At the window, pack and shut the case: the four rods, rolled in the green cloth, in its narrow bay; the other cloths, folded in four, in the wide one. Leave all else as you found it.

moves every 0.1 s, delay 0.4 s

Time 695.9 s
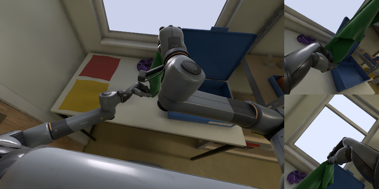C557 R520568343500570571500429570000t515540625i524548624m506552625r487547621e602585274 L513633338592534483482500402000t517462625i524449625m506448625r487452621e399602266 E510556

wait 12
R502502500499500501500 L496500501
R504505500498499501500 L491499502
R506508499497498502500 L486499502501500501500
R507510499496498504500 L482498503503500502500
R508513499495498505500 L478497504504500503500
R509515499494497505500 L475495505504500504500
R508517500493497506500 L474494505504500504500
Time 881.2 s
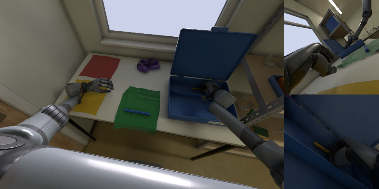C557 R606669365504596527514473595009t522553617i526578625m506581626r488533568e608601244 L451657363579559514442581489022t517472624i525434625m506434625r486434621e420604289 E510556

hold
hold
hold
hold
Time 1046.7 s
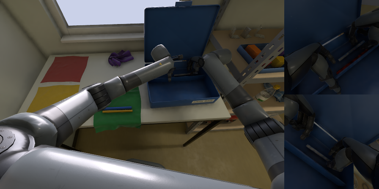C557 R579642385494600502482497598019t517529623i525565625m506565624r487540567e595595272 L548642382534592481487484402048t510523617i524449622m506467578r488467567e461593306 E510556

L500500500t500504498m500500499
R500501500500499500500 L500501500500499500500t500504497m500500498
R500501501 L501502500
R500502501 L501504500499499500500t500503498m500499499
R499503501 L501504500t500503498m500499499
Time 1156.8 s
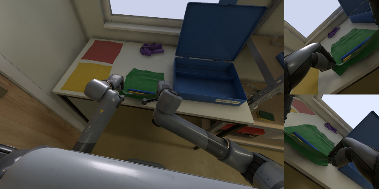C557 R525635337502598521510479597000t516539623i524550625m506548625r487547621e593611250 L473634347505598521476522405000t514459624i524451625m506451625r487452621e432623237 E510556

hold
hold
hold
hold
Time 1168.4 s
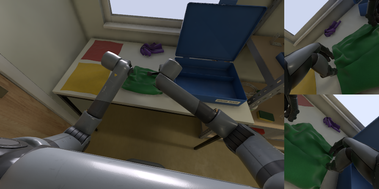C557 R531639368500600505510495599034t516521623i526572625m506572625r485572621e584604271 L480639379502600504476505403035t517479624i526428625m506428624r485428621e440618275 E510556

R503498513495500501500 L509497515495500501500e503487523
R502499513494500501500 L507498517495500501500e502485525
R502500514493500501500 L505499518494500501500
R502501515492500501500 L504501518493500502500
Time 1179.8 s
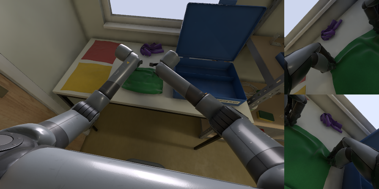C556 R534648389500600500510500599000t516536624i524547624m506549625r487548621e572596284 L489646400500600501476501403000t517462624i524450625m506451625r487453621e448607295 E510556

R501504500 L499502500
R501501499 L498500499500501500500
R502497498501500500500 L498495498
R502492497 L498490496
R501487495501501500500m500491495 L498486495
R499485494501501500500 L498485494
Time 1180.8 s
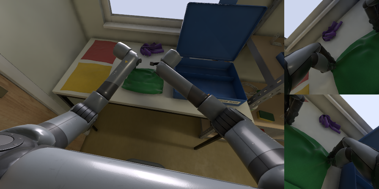C557 R534644387500600501511499599000t516537624i524548624m506549625r487548621e574597282 L489642398500600501475501403000t516462624i524450625m506451625r487453621e446608293 E510556

R498488491501500500500 L498486491501500500500
R498488491502500500500 L498487490501500500500
R499489490 L497488490502500499500
R498489489501500500500 L497489489
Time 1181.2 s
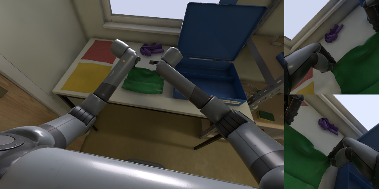C557 R534638383501600504511496599000t516537624i524548624m506549625r487548621e577598280 L487635394501600503475503403000t516462624i524450625m506451625r487453621e444609291 E510556

R497489488501500500500 L497489488
R498490488501500500500 L497489488501500500500
R499491488 L497490487
R498491488501500499500 L497491486501500500500
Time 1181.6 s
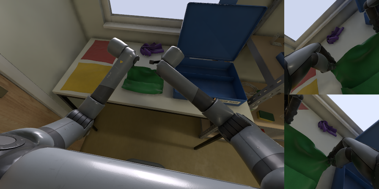C557 R533632379501600506511494599000t516537624i524548624m506549625r487548621e580599278 L486630390502600506475506403000t516462624i524450625m506451625r487453621e442611288 E510556

R497493486e507502494 L497492485501500500500
R497494485501500500500 L497494485501500500500
R498494486501500500500 L498495485501500500500
R498495486501500500500 L498495485
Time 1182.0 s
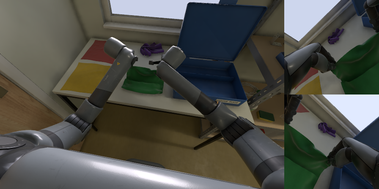C557 R532628374501600508511492599000t516537624i524548624m506548625r487548621e582601275 L485625385502600507475508403000t516462624i524450625m506451625r487453621e440613285 E510556

R497497485501500500500 L497495484501500499500
R497497485501500500500 L497496484
R498497486501500500500 L497497485501500500500
R498498488501500500500 L498498487
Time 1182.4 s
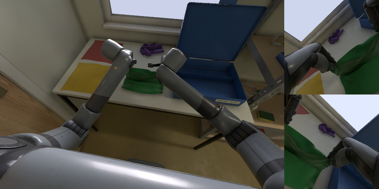C557 R531625368501600510511490599000t516537624i524548624m506548625r487548621e584602272 L484622378502600509476510403000t516462624i524450625m506451625r487453621e438615280 E510556

R498500491 L499499491
R499500494 L499500494500500500500
hold
R500500499 L500500499
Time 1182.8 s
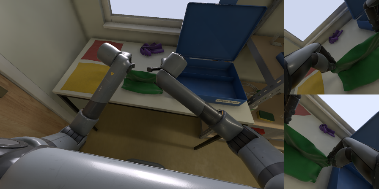C557 R530624362501599512511488599000t516537624i524548624m506548625r487548621e586604269 L483621372503599511476511404000t516462624i524450625m506451625r487453621e436618275 E510556

hold
hold
hold
hold
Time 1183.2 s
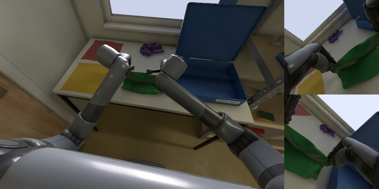C557 R530624360501599512511488599000t516537624i524548624m506548625r487548621e586605267 L482621369503599511476512404000t516462624i524450625m506451625r487453621e436618272 E510556

hold
hold
R499500498501500500500 L500500498501500500500
R499500496 L499500495
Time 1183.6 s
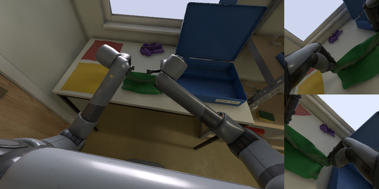C557 R530624360501599512511488599000t516537624i524548624m506548625r487548621e586605267 L482621369503599511476511404000t516462624i524450625m506451625r487453621e436618272 E510556

R499500492501500499500 L499500492501500499500
R498500490502500499500 L499500489502500499500
R497501488 L499501487
R497501487502500500500 L498502486502500500500
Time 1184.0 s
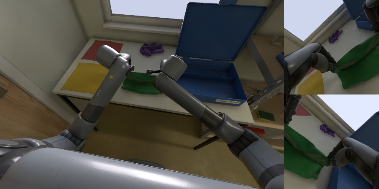C557 R529624359501599512511488599000t516537624i524548624m506548625r487548621e586605267 L482621369503599512476512404000t516462624i524450625m506451625r487453621e435619272 E510556

R498502487502500500500 L498502485503500500500
R498502487503500500500e506502491 L498503485503500499500
R498503487503500499500 L498504486502500499500
R498505487503500499500 L498506486502500499500
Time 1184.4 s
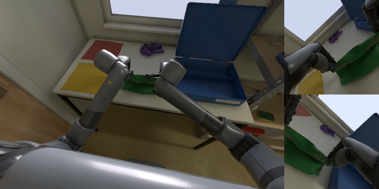C557 R528624355502599515510485598000t516537624i524548624m506548625r487548621e587607264 L482621364504599514476515404000t516462624i524450625m506451625r487453621e434620267 E510556

R498507488502500500500 L498507487503500500500
R498508489503500500500 L498509487503500500500
R498509489503500499500 L498509488503500499500
R498510490503500500500 L498510489503500499500
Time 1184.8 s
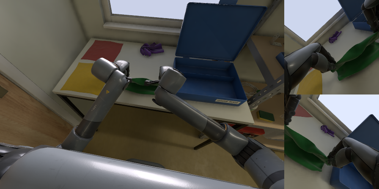C557 R527625350503598519510481598000t515537624i524548624m506548625r487548621e589608260 L481623358505598518476519405000t516462624i524450625m506451625r487453621e432622259 E510556

R498510491503500500500 L498511490503500499500
R499510491503500500500 L498511490503500499500
R499510491503500500500 L499511490502500499500
R499511491503500499500 L499512491503500499500
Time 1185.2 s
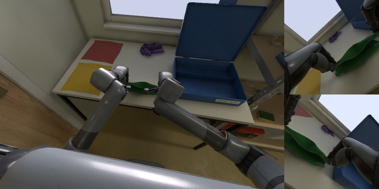C557 R527629345503597523510477597000t515537624i524548624m506548625r487548621e590610255 L480626353506597523476524406000t516462624i524450625m506451625r487453621e430622250 E510556

R499512493503500499500 L499513492503500499500
R499512493503500500500 L498513493503500500500
R499512494503500500500 L499513493503500500500
R499513494502500500500 L499514493502500499500
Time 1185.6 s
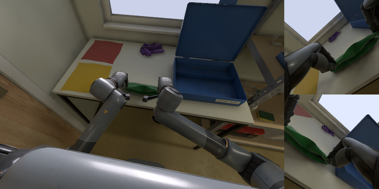C557 R526632342503596527510473596000t515537624i524548624m506548625r487548621e591612250 L479630349507596526477527407000t516462624i524450625m506451625r487453621e428622241 E510556

R499512495502500500500e503500495 L499513495502500499500
R500510496502500500500 L499511496
R500507498 L500508497501500500500
R500506498501500500500 L500505498501500500500
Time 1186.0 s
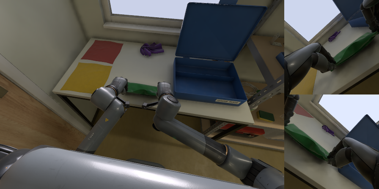C557 R526638339504595532510468594000t515537624i524548624m506548625r487548621e592613245 L479637346508595531477532408000t516462624i524450625m506451625r487453621e428621234 E510556

L500503499
hold
hold
hold
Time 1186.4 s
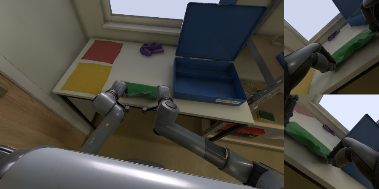C557 R525642337504594534510466593000t515537624i524548624m506548625r487548621e593613243 L478641344508594533477534409000t516462624i524450625m506451625r487453621e428620229 E510556

hold
hold
hold
hold
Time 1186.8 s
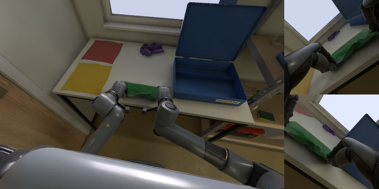C557 R525642337504594534510465593000t515537624i524548624m506548625r487548621e593613243 L478641344508594533477534409000t516462624i524450625m506451625r487453621e428620228 E510556

hold
hold
hold
hold
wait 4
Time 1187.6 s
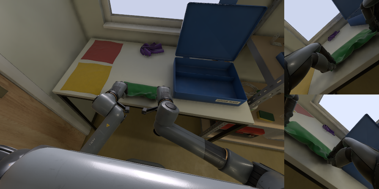C557 R525642337504594534510466593000t515537624i524548624m506548625r487548621e593613243 L478641344508594533477534409000t516462624i524450625m506451625r487453621e428620228 E510556

hold
hold
hold
hold
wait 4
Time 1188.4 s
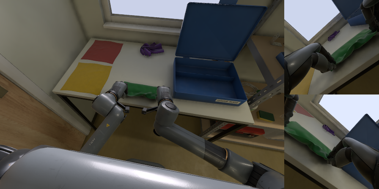C557 R525642337504594534510466593000t515537624i524548624m506548625r487548621e593613243 L478641344508594533477534409000t516462624i524450625m506451625r487453621e428620228 E510556

hold
hold
hold
hold
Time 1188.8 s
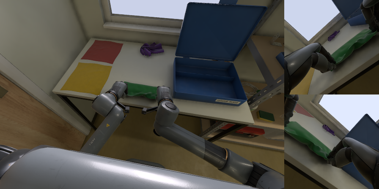C557 R525642337504594534510466593000t515537624i524548624m506548625r487548621e593613243 L478641344508594533477534409000t516463624i524450625m506451625r487453621e428620228 E510556

hold
hold
hold
hold
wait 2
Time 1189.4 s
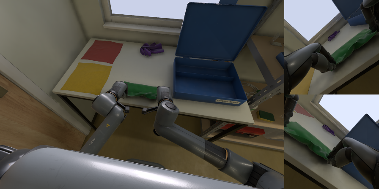C557 R525642337504594534510466593000t515537624i524548624m506548625r487548621e593613243 L478641344508594533477534409000t516463624i524450625m506451625r487453621e428620228 E510556

hold
hold
hold
hold
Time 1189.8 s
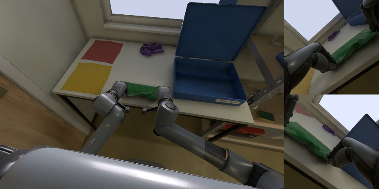C557 R525642337504594534510466593000t515537624i524548624m506548625r487548621e593613243 L478641344508594533477534409000t516463624i524450625m506451625r487453621e428620228 E510556

hold
hold
hold
hold
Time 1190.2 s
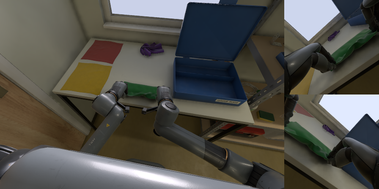C557 R525642337504594534510466593000t515537624i524548624m506548625r487548621e593613243 L478641344508594533477534409000t516462624i524450625m506451625r487453621e428620228 E510556

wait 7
R500501500499500500500 L499501500499500500500
R500502500497500500500 L499502500498500500500
R500504500495499500500 L499504501496500501500
R500504499494499501500 L498505501494500502500
R501505499494500501500 L498505502494500502500
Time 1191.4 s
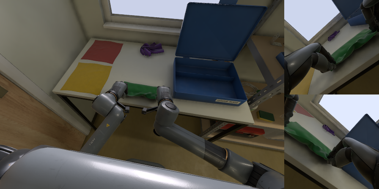C557 R525642337504594534510466593000t515537624i524548624m506548625r487548621e593613243 L478641344508594533477534409000t516462624i524450625m506451625r487453621e428620228 E510556

R501505499494500501500 L498505501494500501500
R500504499495500500500 L498504501495500501500
R500502500497500500500 L499502501497500501500
hold
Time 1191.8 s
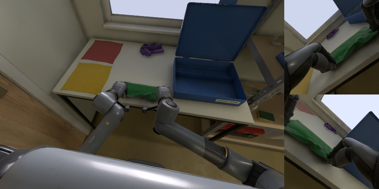C557 R525644337503596528509472595000t515537624i524548624m506548625r487548621e592613244 L478643344507596528477529407000t516462624i524450625m506451625r487453621e427621231 E510556

R501501500499500500500 L500501500
R500500499
hold
hold
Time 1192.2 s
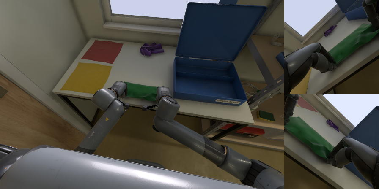C557 R525646336502598521510479597000t515537624i524548624m506548625r487548621e592613245 L477645345505598521476522405000t516462624i524450625m506451625r487453621e427621234 E510556

R500500500499500500500t504525489i499488494m500493496r500501500 L500500500498500500500t504473489i499514494m500507496r500498500
R500500500498500501500t503511496i500504501m500505499r499508500 L500500500497500500500t502489495i500501499m500495499r499489501
R500500500498501501500t502492499i502519502m500514500r498518501 L500499500497500501500t501509499i501484501m500486500r498476502
R500500500498501500500t501483500i502523500m500526502r498522500 L500499500497500501500t501518500i502480501m500475502r498477500
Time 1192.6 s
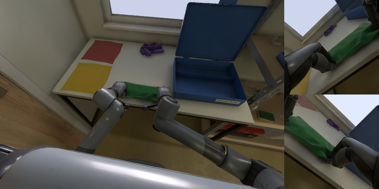C557 R525646336502598520510479597000t515537624i524548624m506548625r487548621e592613245 L477645345505598521476522405000t516462624i524450625m506451625r487453621e427621235 E510556

R500499500497500500500t501478501i502521498m500521500r499515500 L500500499497500501500t501521500i502479500m500478500
R500499500497500501500t500487501i501511499m500512500r499509499 L500500500497500501500t500513500i501487499m500488499e497499506
R500499500497500501500m500502499r500505500 Lt500504500i501495499e498499506
R500500500497500500500i500500501r500503500 L500499500497500500500r500499500
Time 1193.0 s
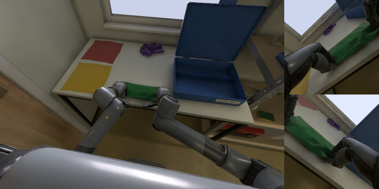C557 R525646336502598518510482598000t516539622i524555626m506554624r487555621e591613245 L477645345505598518476518405000t516461623i524447625m506446625r487443622e427621236 E510556

R500500500498500500500i500499500 L500500499497499501500
R500500499498501500500 L500500500497500501500
hold
R499499500499500500500 L500499500
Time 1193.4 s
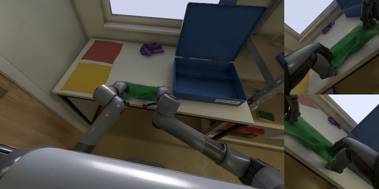C557 R525646336501599514510486598037t517520624i526574625m506574625r485572621e591613246 L477645344503599514476514404037t517480623i526427625m506426625r485427621e426621239 E510556

hold
R500500500
hold
R501499500 L500499500
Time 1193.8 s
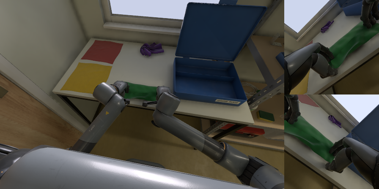C557 R525646335501599511511489599036t517520624i526573625m506573625r485573621e590613247 L477645344503599510476510404037t517480624i526427625m506426625r485427621e427622240 E510556

R501497499499500500500 L499497499
R501494499498500500500 L499494499499499501500
R501492499498499500500 L498492499498499501500
R501490500498499501500 L498490500498500500500
R502490500 L497489501498500500500
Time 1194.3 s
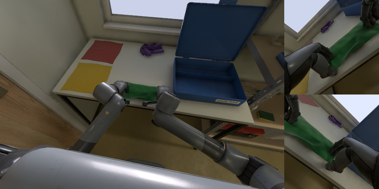C557 R525646335501599510511490599036t517520624i526573625m506573625r485573621e590613247 L477645344503599510476510404037t517480624i526427625m506426625r485427621e427622240 E510556

R502489500498500500500 L497489502
R502489501 L497489503499500501500
R502491502 L497491504
R501493502499500500500 L497493504499500500500
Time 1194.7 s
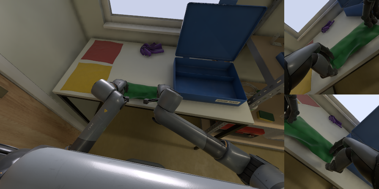C557 R526642335500600507510493599036t517520624i526573625m506573625r485573621e590613248 L476641344502600507476507403037t517480624i526427625m506426625r485427621e427622242 E510556

R501494502e502497506 L498494503
R501495502 L499496502
hold
R500499500
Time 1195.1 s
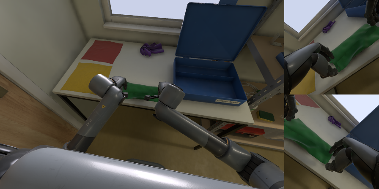C557 R527638335500600506510494599036t517520624i526573625m506573625r485573621e591612250 L475637345501600506476506403037t517480624i526427625m506426625r485427621e427622245 E510556

hold
hold
R500500503t500506500i500495500m500494500r500494500
R501500507
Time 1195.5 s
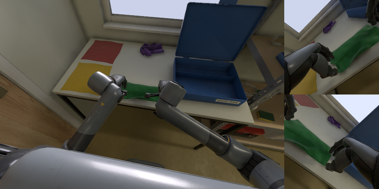C557 R527636336500600505510495599036t517520624i526573625m506573625r485573621e591611251 L474635346501600505476506403037t517480624i526427625m506426625r485427621e427622247 E510556

R502501512499501500500i500495500m500494500
R502502516t500505500i500495500m500495500r500495500
R501504518498501500500t500504500i500495500
R502506519498501500500t500502500i500499500m500499500
R502510514t500506499i500496499m500497499
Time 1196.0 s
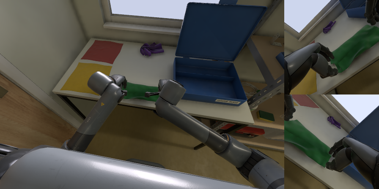C557 R527636337500600505510495599029t517524624i526570625m506569625r485569621e591611252 L474635346501600505476506403037t517480624i526427625m506426625r485427621e427622247 E510556

R501512507t500502500i500499500m500499500
R500512502t500504499i500497499m500498499 L500499500
R500509500t500499500i500501500m500501500
R500505500500501500500
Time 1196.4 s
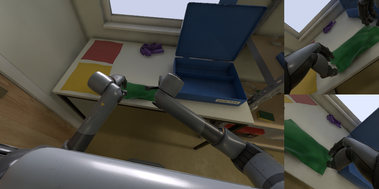C557 R528639346501600502512498599020t517528624i525565625m506564625r486564621e588610257 L474636346501600505476506403037t517480624i526427625m506426625r485427621e427622247 E510556

Ri500501501
hold
hold
R501501499
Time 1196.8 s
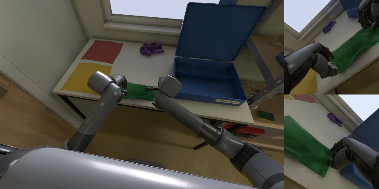C557 R528643347501600502512498599014t517532623i525562624m506563624r486564621e587611257 L474635346501600505476506403037t517480624i526427625m506426625r485427621e427622247 E510556

R501503499
R500506500
R500508500500499501500
R500509500
R501507500
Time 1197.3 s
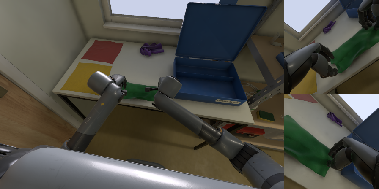C557 R528643347501600502513498599017t517530623i525563625m506564625r486564621e587611257 L474635346501600505476506403037t517480624i526427625m506426625r485427621e427622247 E510556

R500505500
R500505499
hold
R501504500t500499501
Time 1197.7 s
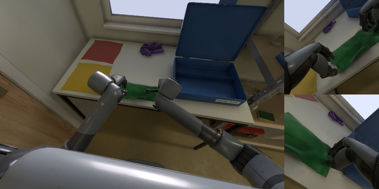C557 R528647347500600502512498599017t517530623i525563625m506564625r486564621e587611256 L474635346501600505476506403037t517480624i526427625m506426625r485427621e427622247 E510556

R501503500
hold
hold
Rt499499500
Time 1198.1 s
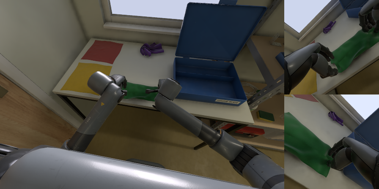C557 R528647347499600502512498599016t517531623i525563625m506564625r486564621e587611256 L474635346501600506476506403037t517480624i526427625m506426625r485427621e427622247 E510556

hold
hold
Rt499498500
hold
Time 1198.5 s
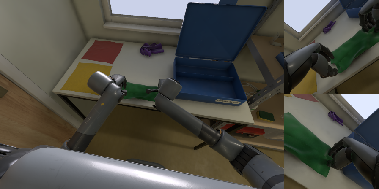C557 R528647347499600502512498599016t517531624i525563625m506564625r486564621e587611256 L474635346501600506476506403037t517480624i526427625m506426625r485427621e427622247 E510556

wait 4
Rt500498501
hold
Ri500501499
hold
Rt499498501
Ri500500501
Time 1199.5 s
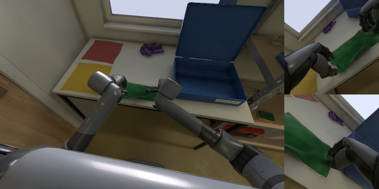C557 R528647347499600502512498599017t517530623i525563625m506564625r486564621e587611256 L474635346501600506476506403037t517480624i526427625m506426625r485427621e427622247 E510556

hold
hold
Rt499497500
R501503498t499491500i501505500m500506500r499506500
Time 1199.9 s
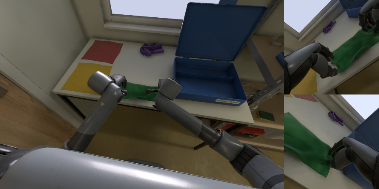C557 R528647347499600502512498599017t517530624i525564624m506564625r486564621e587611256 L474635346501600506476506403037t517480624i526427625m506426625r485427621e427622247 E510556

R500503497t499484499i501511500m500511500r499510500
R500502496t500476499i502517500m500515500r499516500
R500502496t500471498i502522499m500517500r499513500
R500502496t501469496i503527498m500518500r499515500
R499502497t501470495i503528497m500519500r498517500
